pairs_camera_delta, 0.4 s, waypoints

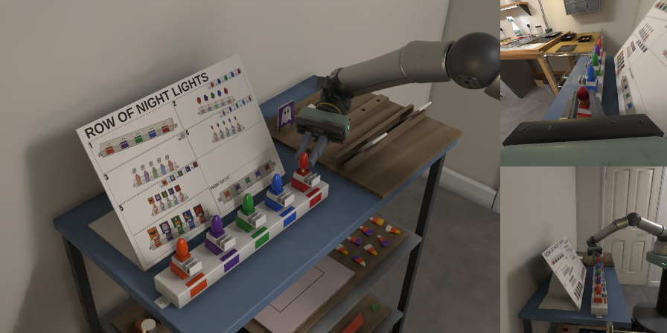R 119 -18 1238, -44 78 -45, -88 -26 41, 21. Base. Camera 1703, 0 -80 -61

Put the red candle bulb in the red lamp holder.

position x=+1 y=-3 z=+1 grip=+17 | base forward=+0 left=+0 turn_left=+0.0
